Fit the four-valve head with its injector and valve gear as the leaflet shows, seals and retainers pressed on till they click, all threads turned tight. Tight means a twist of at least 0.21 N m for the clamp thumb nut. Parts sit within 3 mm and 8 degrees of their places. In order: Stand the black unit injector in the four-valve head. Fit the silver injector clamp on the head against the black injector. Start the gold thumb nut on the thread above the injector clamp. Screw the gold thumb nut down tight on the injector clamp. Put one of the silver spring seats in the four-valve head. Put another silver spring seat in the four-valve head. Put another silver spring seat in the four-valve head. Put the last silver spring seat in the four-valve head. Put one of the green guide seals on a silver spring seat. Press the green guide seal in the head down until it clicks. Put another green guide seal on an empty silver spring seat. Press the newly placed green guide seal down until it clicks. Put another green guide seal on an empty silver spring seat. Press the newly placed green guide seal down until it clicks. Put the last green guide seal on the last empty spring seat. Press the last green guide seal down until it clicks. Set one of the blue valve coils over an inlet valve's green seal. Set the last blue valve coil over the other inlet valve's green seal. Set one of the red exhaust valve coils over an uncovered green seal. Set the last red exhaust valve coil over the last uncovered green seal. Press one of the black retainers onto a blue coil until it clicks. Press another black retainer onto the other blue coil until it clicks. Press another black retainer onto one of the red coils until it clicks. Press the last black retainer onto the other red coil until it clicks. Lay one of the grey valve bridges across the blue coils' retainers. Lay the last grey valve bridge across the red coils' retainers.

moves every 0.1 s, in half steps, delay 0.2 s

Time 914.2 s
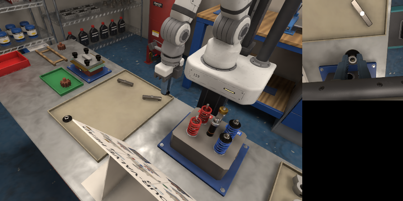C543 R522606374499600501565500576017e557467407

R556458396
R554458399
R548462406
R538474424
R528490446
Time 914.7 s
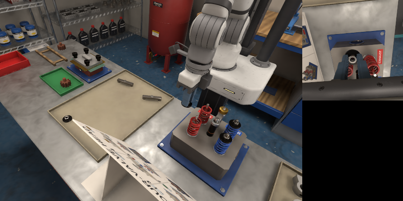C543 R536595349499600501565500576017e567467402

R515504469
R506512489
R500510496
hold
hold
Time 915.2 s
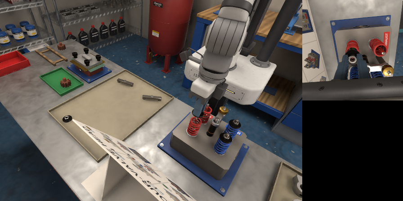C543 R540595341500600500565500576017e567468397

hold
R502500499
R501502497
R501508497
R499516498
R500520500
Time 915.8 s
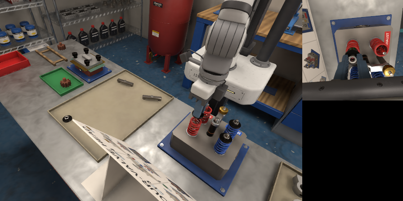C543 R540596340500600500565500576017e567468397

R501520502
hold
hold
R500500500
R500500500
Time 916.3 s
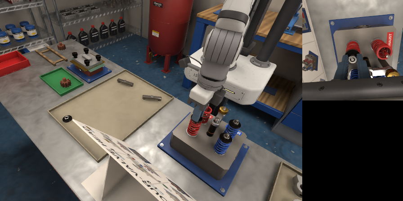C543 R541600340500600500565500576017e565470394

hold
R500506500
R500516500
R500522500
R500522500
R500522500
